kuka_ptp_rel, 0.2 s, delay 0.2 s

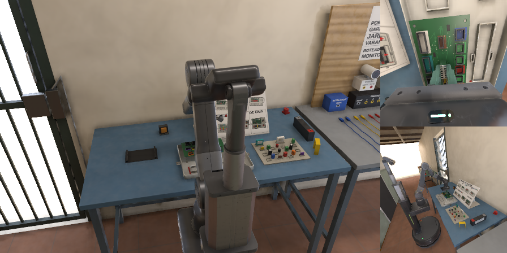R joints -1 33 96 0 51 -89, 502 -56 890, 0 0 -100, -100 -1 0, 13. Torso joints 410. Base. Camera -720 185 1771, 84 -12 -53, -16 -99 -3

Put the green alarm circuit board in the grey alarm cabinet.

PTP_REL {A1 0.02, A2 0.07, A3 0.12, A4 0.00, A5 -0.19, A6 -0.02}
GRIP(0.1)
